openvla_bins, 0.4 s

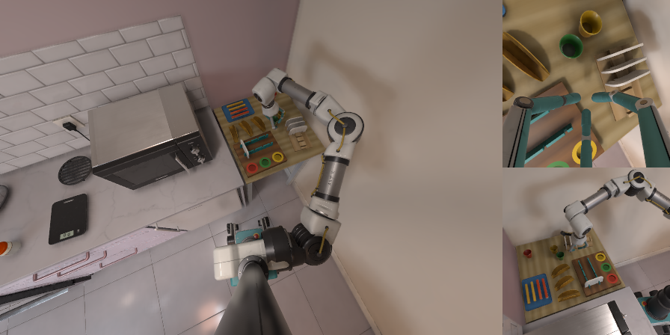R 144 -253 968, 32 23 92, 80 46 -39, 21, tips 0 -16 199, 14 8 199, -15 9 200. Base. Camera 1814, 0 -38 -92

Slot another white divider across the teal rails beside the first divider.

171 102 139 155 160 170 30 128 128 128 128 128 128 128 128 128 128 128 128
